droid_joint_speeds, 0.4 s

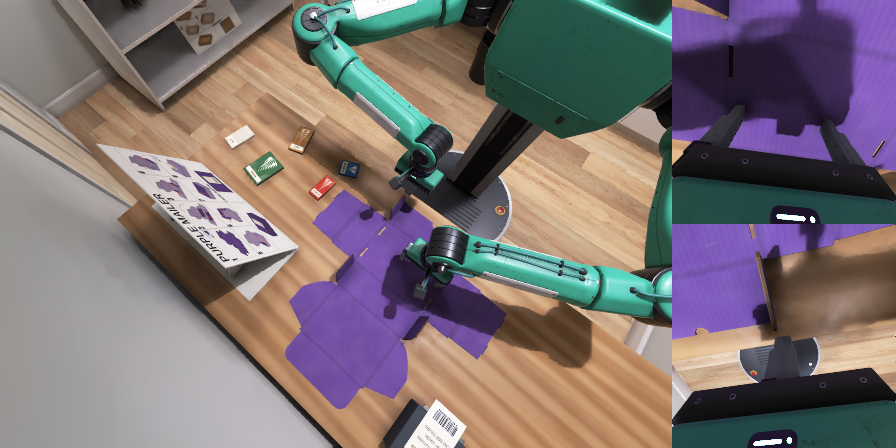R joints 85 38 -100 124 -101 81 -92, 434 -118 862, 1 0 -100, -1 -100 0, 0. L joints 79 21 -93 89 80 -83 69, 596 38 835, 0 0 -100, 0 -100 0, 99. Torso joints 604. Base. Camera 864 -19 1628, -26 -23 -94, -65 76 -1

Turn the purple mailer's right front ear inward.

[-0.01, -0.04, 0.00, -0.04, 0.00, 0.00, 0.00, 1.00, -0.02, -0.01, -0.01, -0.03, -0.01, 0.02, -0.02, 0.09, -0.002, 0.000, 0.000, 0.000]
